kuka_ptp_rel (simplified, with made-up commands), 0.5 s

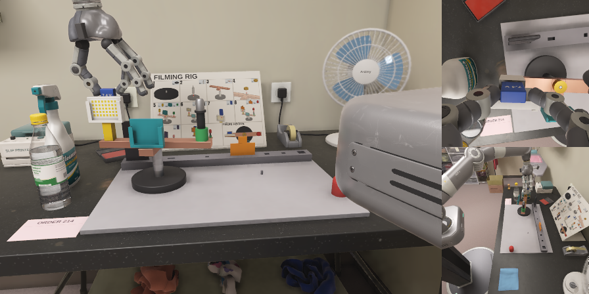R joints -44 67 -54 42 11 97 102, 759 304 259, 12 -11 -99, -49 -87 4, 36, tips 0 -32 175, 30 95 176, 0 28 177, -30 95 176. Torso joints 753. Camera -33 357 330, 87 -39 -30, -42 -91 -2

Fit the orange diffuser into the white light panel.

PTP_REL {A1 -0.60, A2 -4.63, A3 -1.58, A4 8.17, A5 0.60, A6 -1.32, A7 -6.27}
GRIP(39.0)
SET_thumb({thumb_x 0.0, thumb_y 1.1, thumb_z 0.1})
SET_index({index_x 0.0, index_y 21.6, index_z -14.6})
SET_middle({middle_x 0.0, middle_y -0.7, middle_z 0.1})
SET_ring({ring_x 0.0, ring_y 21.7, ring_z -14.3})
